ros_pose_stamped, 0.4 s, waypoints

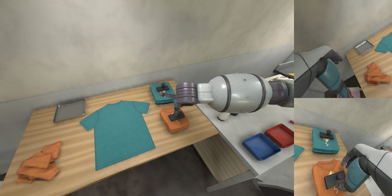R 538 -352 146, 0 0 -100, 70 -71 0, 54, tips 21 20 154, 30 95 155, 6 95 155. L 466 555 414, 0 0 -100, -100 0 0, 119, tips 21 13 152, 30 -130 154, 6 -130 154. Base. Head -20 45. Camera 188 -28 674, 66 -24 -71, -34 -94 0
right_pose: {position: {x: 0.5377, y: -0.3518, z: 0.1462}, orientation: {x: 0.925, y: 0.381, z: -0.001, w: 0.001}}
right_gripper: {position: 0.0543}
right_thumb: {thumb_x: 0.0210, thumb_y: 0.0205, thumb_z: 0.1535}
right_index: {index_x: 0.0295, index_y: 0.0954, index_z: 0.1546}
right_middle: {middle_x: 0.0058, middle_y: 0.0950, middle_z: 0.1546}
left_pose: {position: {x: 0.4662, y: 0.5551, z: 0.4138}, orientation: {x: 0.707, y: -0.707, z: 0.000, w: 0.001}}
left_gripper: {position: 0.1190}
left_thumb: {thumb_x: 0.0214, thumb_y: 0.0135, thumb_z: 0.1519}
left_index: {index_x: 0.0299, index_y: -0.1296, index_z: 0.1536}
left_middle: {middle_x: 0.0057, middle_y: -0.1301, middle_z: 0.1545}
base: {forward: 0.0000, left: 0.0000, turn_left: 0.000}
head: {pan: -0.349, tilt: 0.786}

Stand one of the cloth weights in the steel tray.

right_pose: {position: {x: 0.5377, y: -0.3518, z: 0.1149}, orientation: {x: 0.925, y: 0.381, z: -0.001, w: 0.001}}
right_gripper: {position: 0.0540}
right_thumb: {thumb_x: 0.0212, thumb_y: 0.0205, thumb_z: 0.1535}
right_index: {index_x: 0.0295, index_y: 0.0955, index_z: 0.1545}
right_middle: {middle_x: 0.0058, middle_y: 0.0947, middle_z: 0.1543}
left_pose: {position: {x: 0.4660, y: 0.5551, z: 0.4140}, orientation: {x: 0.707, y: -0.707, z: 0.000, w: 0.001}}
